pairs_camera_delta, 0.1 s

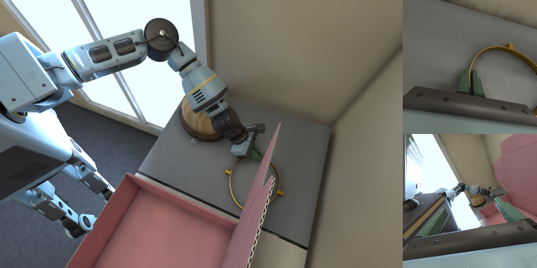R -483 265 199, 64 -65 41, 75 63 -18, 110. L 213 83 781, 65 59 47, -41 80 -44, 6. Base. Camera 1596, -6 -50 -86

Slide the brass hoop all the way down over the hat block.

R: rotation rx=-0.1 ry=+0.0 rz=+0.0 | L: position x=+0 y=+0 z=+0 rotation rx=+0.1 ry=+0.0 rz=+0.0 grip=-6 | base forward=+0 left=+0 turn_left=+0.0
